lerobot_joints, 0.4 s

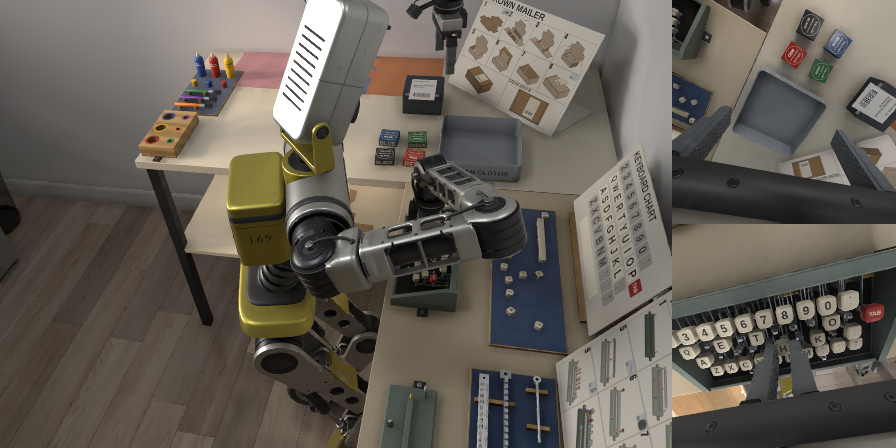R joints 108 10 -106 119 -80 70 119, 285 12 66, 0 0 -100, -26 -96 0, 14. L joints -13 129 26 88 128 -99 15, 387 392 316, 0 0 -100, 0 100 0, 110. Torso joints 376. Base. Camera 73 -932 1051, 1 73 -69, 99 -7 -7
{"right_j1.pos": 107.9, "right_j2.pos": 10.4, "right_j3.pos": -106.4, "right_j4.pos": 118.8, "right_j5.pos": -80.0, "right_j6.pos": 70.5, "right_j7.pos": 119.4, "right_grip.pos": 13, "left_j1.pos": -12.6, "left_j2.pos": 129.1, "left_j3.pos": 25.8, "left_j4.pos": 88.0, "left_j5.pos": 128.2, "left_j6.pos": -98.9, "left_j7.pos": 14.6, "left_grip.pos": 100, "t1.pos": 376.4, "forward.pos": 0.0, "left.pos": 0.0, "turn_left.pos": 0.0}

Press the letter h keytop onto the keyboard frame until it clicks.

{"right_j1.pos": 107.4, "right_j2.pos": 10.1, "right_j3.pos": -107.0, "right_j4.pos": 119.0, "right_j5.pos": -80.8, "right_j6.pos": 69.9, "right_j7.pos": 120.5, "right_grip.pos": 0, "left_j1.pos": -12.6, "left_j2.pos": 129.1, "left_j3.pos": 25.8, "left_j4.pos": 88.0, "left_j5.pos": 128.2, "left_j6.pos": -98.9, "left_j7.pos": 14.6, "left_grip.pos": 100, "t1.pos": 376.4, "forward.pos": -0.1, "left.pos": 0.0, "turn_left.pos": 0.0}
